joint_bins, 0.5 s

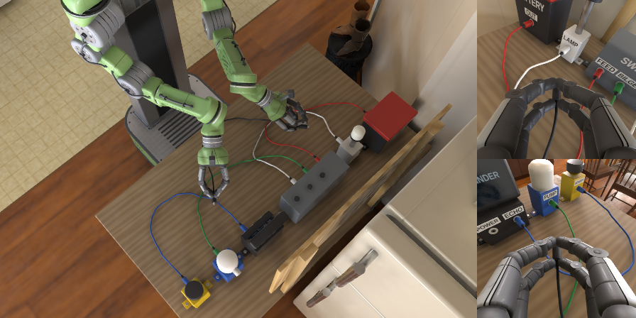R joints -15 -26 68 68 108 94 -68, 582 -237 95, 59 -54 -60, -65 -76 5, 0, tips 19 -7 146, 18 6 146, -18 10 147, -18 -9 146. L joints -25 -21 65 66 110 96 -55, 592 135 89, 66 40 -63, 62 -77 15, 0, tips 18 4 146, 18 -6 146, -18 -8 147, -18 9 147. Torso joints 641. Base. Camera 982 -473 1469, -29 25 -92, 68 74 -2

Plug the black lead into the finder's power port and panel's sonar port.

143 122 127 138 197 75 78 0 128 128 128 128 128 128 128 128 128 128 128 128 116 143 115 125 181 79 110 0 128 125 125 128 132 124 128 132 124 128 124 124 128 128 128 128
